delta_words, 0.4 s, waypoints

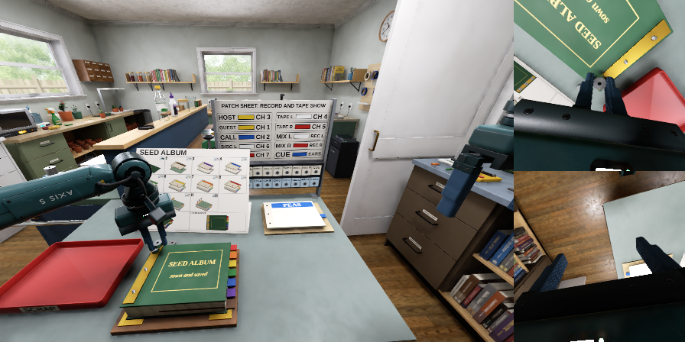R 352 167 224, 0 100 0, -100 0 -4, 110. L -255 362 334, 1 100 1, -82 1 -57, 19. Base. Camera 471, 0 43 90, 100 0 0

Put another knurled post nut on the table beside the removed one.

R right 0 L right 20 down 2 away 57 tipaway 1 cw 51 close 5 B500500500
